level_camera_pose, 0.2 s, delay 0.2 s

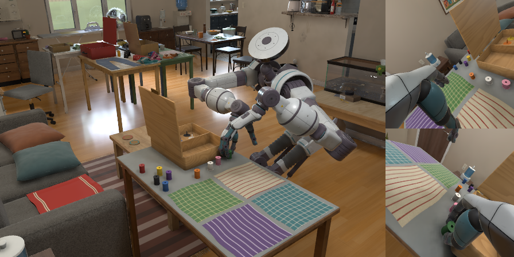R 178 881 1690, 0 100 0, -71 0 -71, 21, tips 21 36 153, 30 79 155, 6 77 154. L 199 697 1417, 0 100 0, 97 0 25, 119, tips 21 13 152, 30 -130 154, 6 -130 154. Base. Camera 915, -1 40 92, 100 3 0
R544720672500600500429500429021t500500500i500500500m500500500 L550674604500600500597500525119t500500500i500500500m500500500 B500500500

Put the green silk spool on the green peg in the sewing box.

R544710672500600500429500429006t500503500i500497499
